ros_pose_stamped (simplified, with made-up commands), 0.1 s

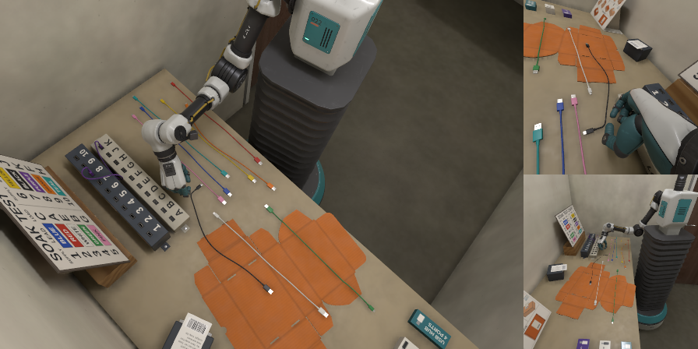R 492 -171 879, -19 25 -95, 81 59 -1, 4, tips 18 33 106, 18 61 108, 6 44 74, -10 40 66, -21 39 60. Base. Camera 834 158 2041, -40 -11 -91, -49 86 11
pose: {position: {x: 0.4918, y: -0.1715, z: 0.8793}, orientation: {x: -0.448, y: -0.879, z: -0.068, w: 0.145}}
gripper: {position: 0.0038}
thumb: {thumb_x: 0.0176, thumb_y: 0.0334, thumb_z: 0.1063}
index: {index_x: 0.0180, index_y: 0.0605, index_z: 0.1077}
middle: {middle_x: 0.0064, middle_y: 0.0438, middle_z: 0.0742}
ring: {ring_x: -0.0097, ring_y: 0.0405, ring_z: 0.0657}
little: {little_x: -0.0214, little_y: 0.0393, little_z: 0.0596}
base: {forward: 0.0000, left: 0.0000, turn_left: 0.000}

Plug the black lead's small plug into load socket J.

pose: {position: {x: 0.4873, y: -0.1691, z: 0.8757}, orientation: {x: -0.372, y: -0.915, z: -0.043, w: 0.153}}
thumb: {thumb_x: 0.0178, thumb_y: 0.0332, thumb_z: 0.1064}
index: {index_x: 0.0179, index_y: 0.0606, index_z: 0.1076}
middle: {middle_x: 0.0062, middle_y: 0.0439, middle_z: 0.0741}
ring: {ring_x: -0.0097, ring_y: 0.0408, ring_z: 0.0655}
little: {little_x: -0.0210, little_y: 0.0395, little_z: 0.0592}
base: {forward: 0.0001, left: -0.0001, turn_left: 0.000}
